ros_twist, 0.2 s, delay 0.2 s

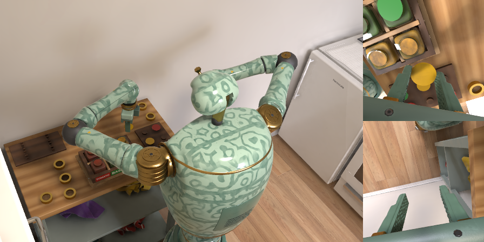R 363 -238 992, 1 1 -100, 0 100 1, 53. L 453 135 997, 1 -1 -100, 83 -56 2, 39. Base. Camera -609 646 2238, 56 -42 -71, -51 -85 10

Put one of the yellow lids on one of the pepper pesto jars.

right_twist: {linear: {x: 0.000, y: 0.000, z: 0.000}, angular: {x: 0.00, y: 0.00, z: 0.00}}
right_gripper: {position: 0.053}
left_twist: {linear: {x: -0.008, y: 0.022, z: -0.062}, angular: {x: 0.00, y: 0.00, z: 0.00}}
left_gripper: {position: 0.000}
cmd_vel: {linear: {x: 0.000, y: 0.000}, angular: {z: 0.00}}
